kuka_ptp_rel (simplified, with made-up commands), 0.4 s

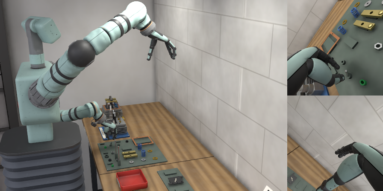R joints 130 79 -96 89 -106 95 -172, 484 -284 1464, 0 0 -100, 100 0 0, 81, tips 13 -10 103, 18 89 104, 3 90 105. L joints -5 22 -30 127 24 -100 63, 325 172 934, -3 8 -100, -100 2 3, 7, tips 12 -26 104, 14 -53 106, 6 -37 62. Torso joints 406. Base. Camera 85 -1639 1756, 22 93 -30, 97 -24 -3

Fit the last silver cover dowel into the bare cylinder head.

L: PTP_REL {A1 4.87, A2 4.28, A3 -1.68, A4 -1.03, A5 10.45, A6 -1.45, A7 -11.05}
L: GRIP(10.5)
